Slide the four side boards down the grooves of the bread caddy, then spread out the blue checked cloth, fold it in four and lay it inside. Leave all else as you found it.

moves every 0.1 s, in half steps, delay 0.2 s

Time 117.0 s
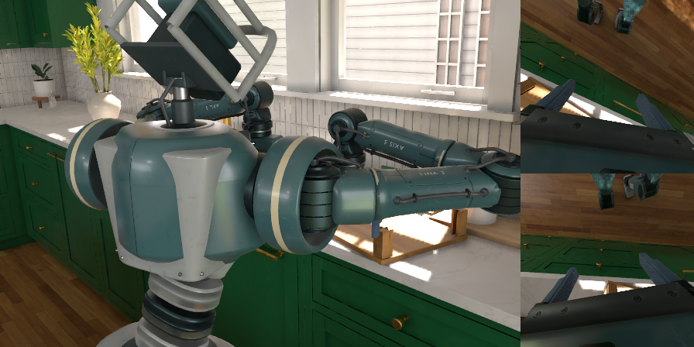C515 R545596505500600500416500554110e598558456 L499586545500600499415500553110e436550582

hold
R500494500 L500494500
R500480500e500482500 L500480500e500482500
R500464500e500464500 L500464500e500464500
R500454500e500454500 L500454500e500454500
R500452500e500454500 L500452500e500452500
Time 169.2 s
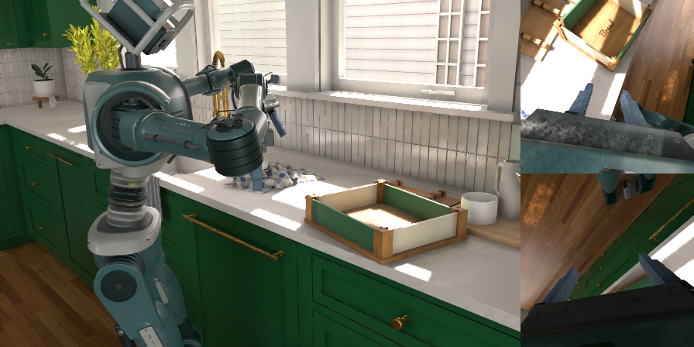C515 R497582550500600500489500599110e493543478 L510572628545582465438500421050e454540715

B495522559
B494525567
B493527572
B493528574
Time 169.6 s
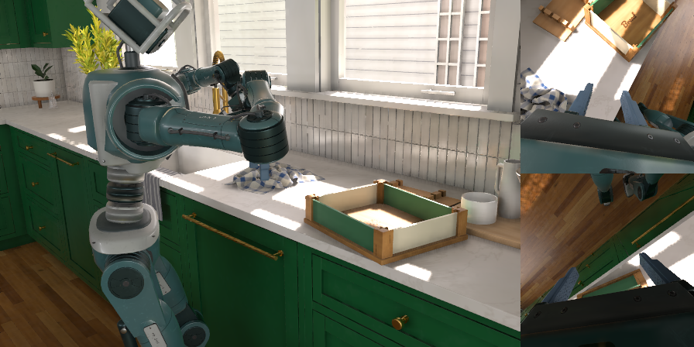C515 R498581577500600500469500595110e507543502 L495572657551582475455500410050e427540728

B494527575
B494526573
B494525569
B495523562
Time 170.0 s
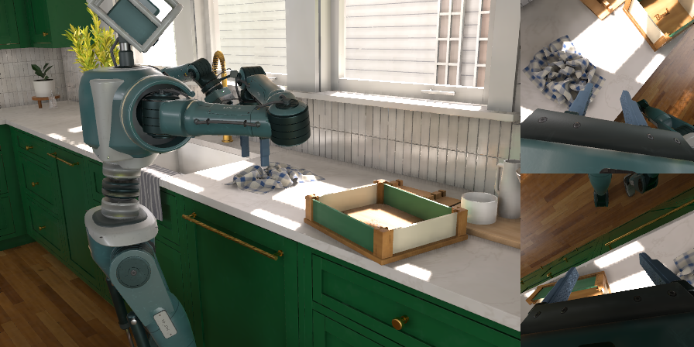C515 R494581604500600499451500587110e519543536 L476572681555582485474500403050e390540738

B496520553
B497516542
B498511530
B498506517
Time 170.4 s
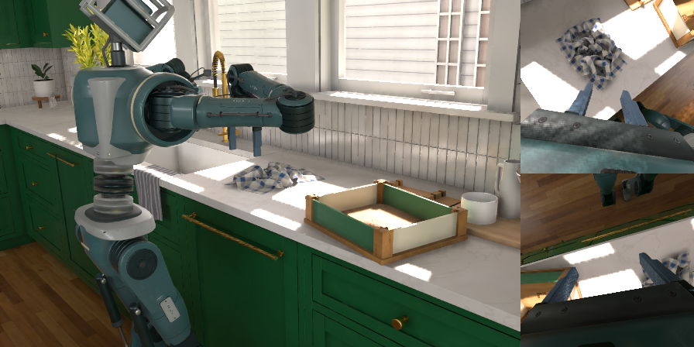C515 R487581625500600499437501578110e522543562 L455572698557582494490500400050e362540740

hold
hold
hold
hold
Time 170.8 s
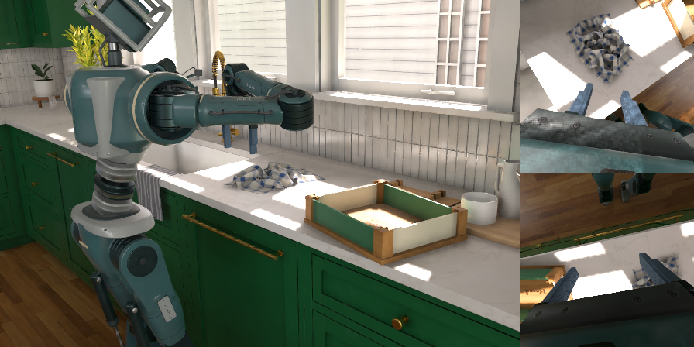C515 R485581628500600500435500576110e522543567 L452572700557582496493500400050e357540740

hold
hold
hold
R509510528497528507460 L512514497501512504490
R518518555494556513460 L523526492502524511500
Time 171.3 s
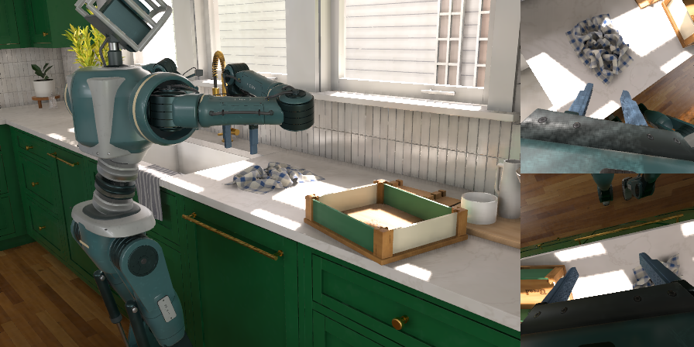C515 R485581628500600500435500576110e522543566 L452572700557582496493500400050e357540740

R523524567494566516460 L529534493502528513500
R524524565496566515460 L526534492503528512500
R522528562496566515460 L525536491503528512500
R521532563498566516461 L523542492503528512500
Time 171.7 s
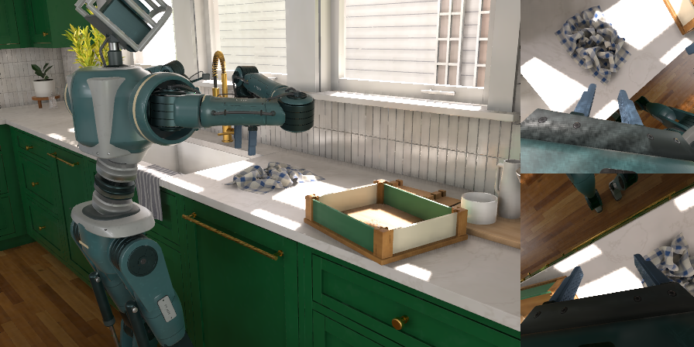C515 R489585640490599498470499595083e523547575 L457577699549586488477500403040e366542741

R521544568503564515500 L526558492505528511500
R521552568504562514500e497524517 L527572494506526508500
R522558565506562516500 L526582492506526508500
R522558565507560514500 L523580494507526510500
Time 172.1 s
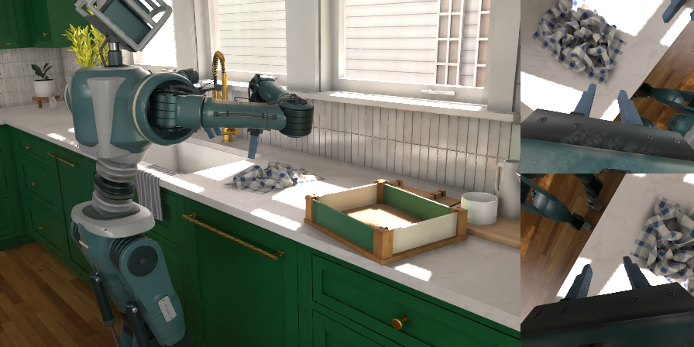C515 R494593654478597505518499598047e522552581 L462588697538590482456500410040e376546741

R519550554507550510500 L520566494506522508500
R515536540504538507500 L514548496503516505500
R508522526503524505500 L508530497502510503500
R504514514502514503500 L504516499
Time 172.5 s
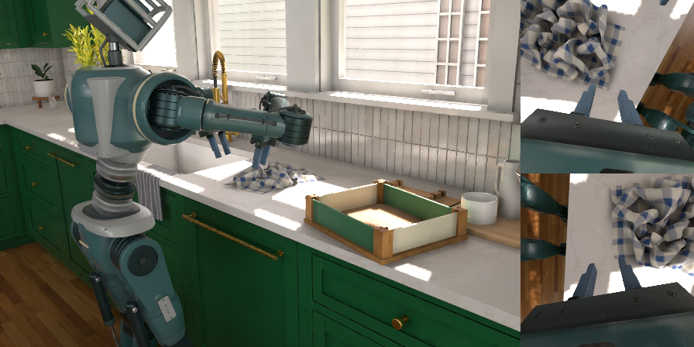C515 R498605667474595518556500583040e521558584 L467604696529593479441500419040e384552739

R502506506 L503508501501502502500
R501502502502502499500
hold
R500500500
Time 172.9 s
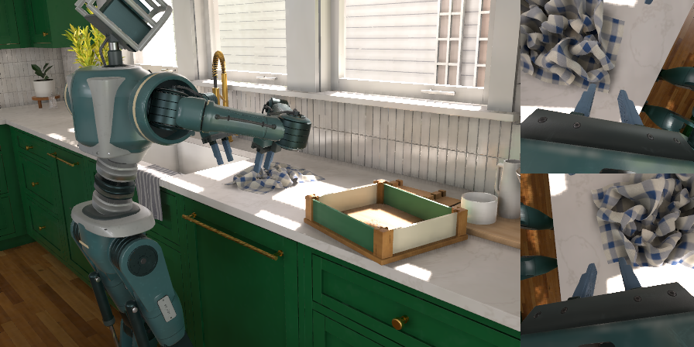C515 R499607670474594522564500577040e521560584 L468607696527594479438500421040e386553739

hold
hold
R499528506500498500493 L498528501500500500492
R499556510 L497558502e496520498
R500566514500498500500 L499566503e498524497
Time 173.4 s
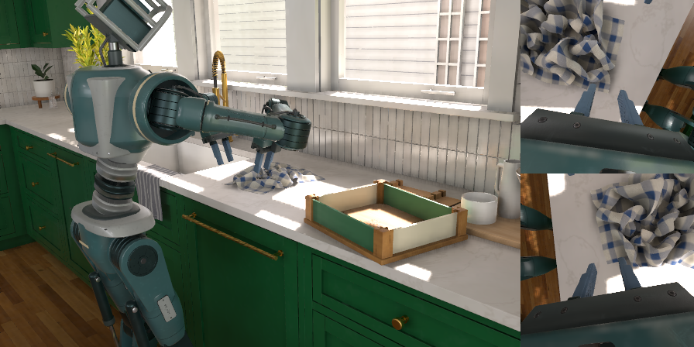C515 R499609670474594522564500577035e521560584 L468609696527594479438500421039e385554739

R498558516500498500500 L507558503e504524495
R497548514 L511548502e510522493
R497538514 L513538501e513516494
R499530513 L510530501
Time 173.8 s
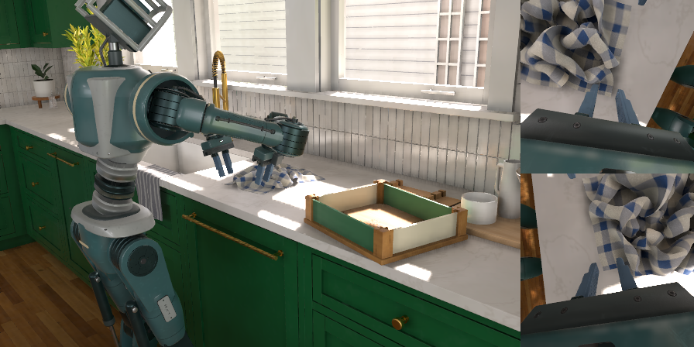C515 R499622673473594521563500578033e519566588 L469622697527594479438500421032e387559737

R499522510 L508522502
R501512504 L506512501
hold
hold
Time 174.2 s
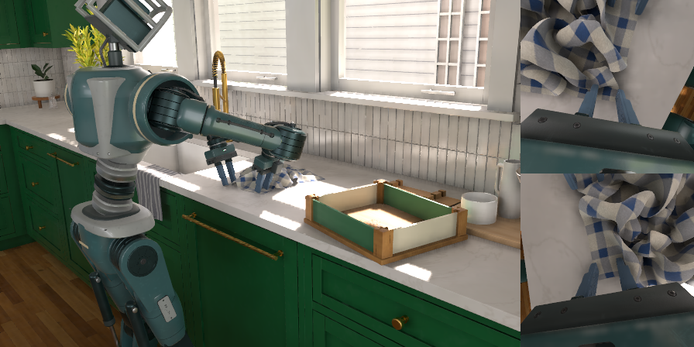C515 R499626676474594522563500578033e518568590 L471626697527594479438500421032e388561737

R500508500500500500492 L500506500500500500492
hold
R500508500498500501492
R499508498498500501492 L500508500500500500492
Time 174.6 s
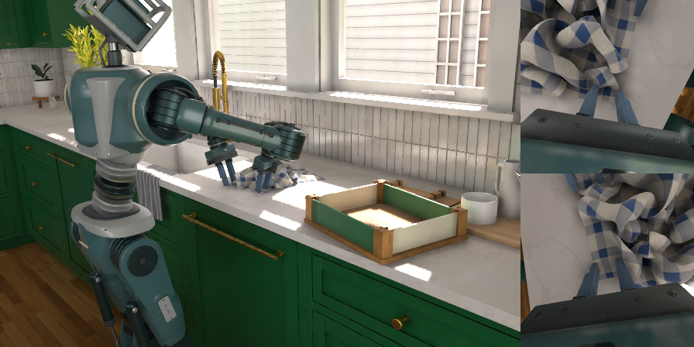C515 R499626676474594522563500578023e518568590 L471626697527594479438501421025e388561737

R499508498500500500492
R501508497500500500492 L498506501499500503492
R502508499498500501493
R502508499498500501496 L500508500500500500496
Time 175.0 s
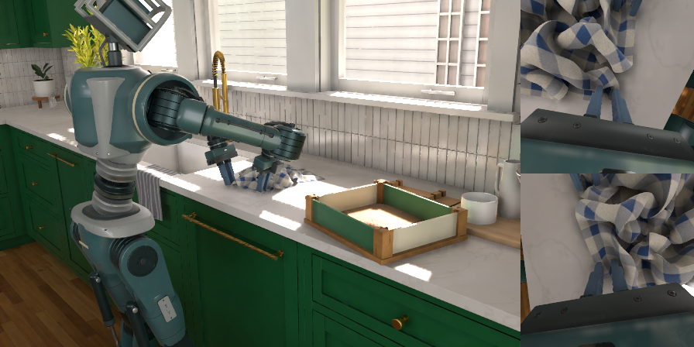C515 R499626676473594522563499578008e518568590 L471626697527594479438500421009e388561737

R500508500500500500497
R499508498500500500497 L498506501501500502497
hold
hold
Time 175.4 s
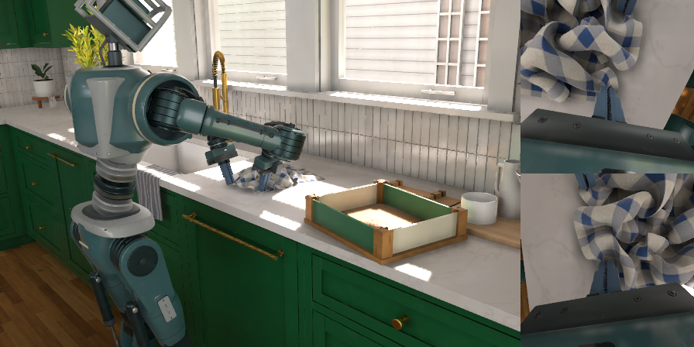C515 R499626676473594522563499578002e518568590 L471626697528594479438501421002e388561737

L498506501498500501500
hold
hold
R502478484501504497500 L488476508503504498500
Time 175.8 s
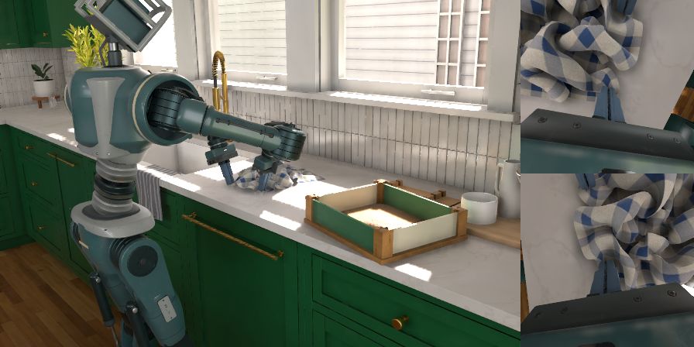C515 R499626676473594523563499578002e518568590 L471626697527594479438500421002e388561737

R506448469504508495500 L478446514507508496500
R507426467508510494500 L478426514508510494500
R508424468508510494500 L481424515508510494500
R516418477509508492500 L488420522509508492500
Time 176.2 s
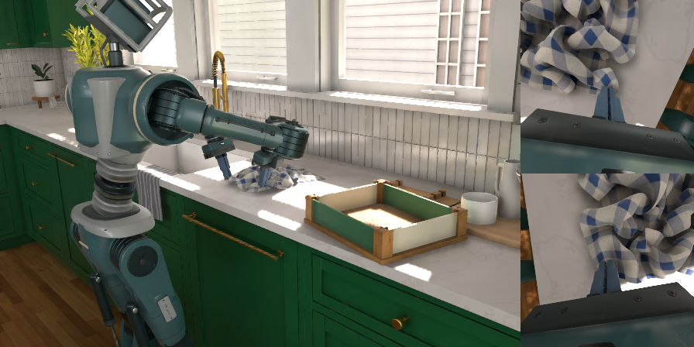C515 R500615670479594528567494574002e520564582 L467615700530594482434506425002e383556739

R523410484509506489500 L494412528509506489500
R528404488511504488500 L501402533511506488500
R532400493513504487500e508450476 L506398534513506487500
R533398495513504487500 L509398535514504486500
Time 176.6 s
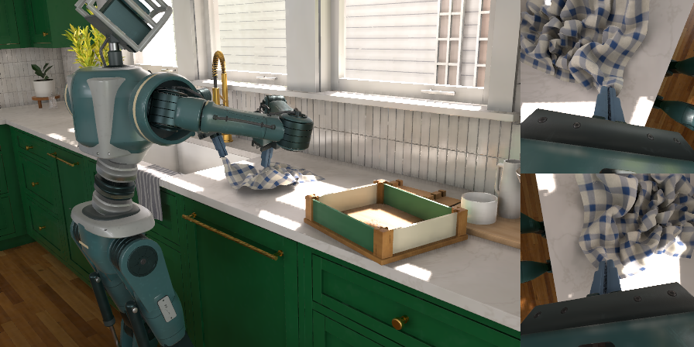C515 R504598667487593535569484570002e522556574 L466597705536592487432516429002e377548741

R533398495513504487500e502472489 L507400536514504488500e485454503
R533398495513504487500e502462484 L507398536513506487500
R533398495514506486500 L509398535513506487500
R531396496514506486500 L507398536513504487500
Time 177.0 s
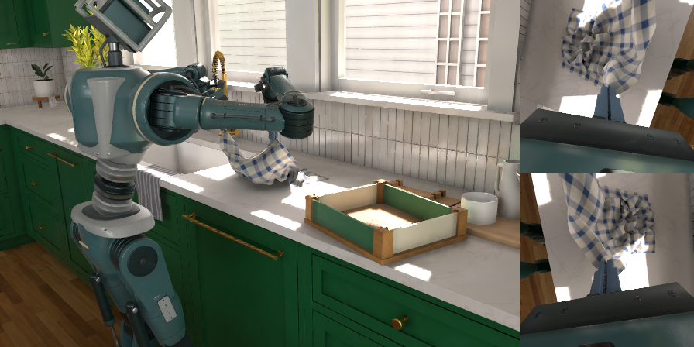C515 R511575665497590544569470566002e523547570 L468575713545589494431530434002e374538741

R531398496513504487500 L509398535514504486500
R535400498513504487500 L513400537514504486500
R538404503512506485500 L516404538513504487500
R542410513513504484500 L525408541514504486500
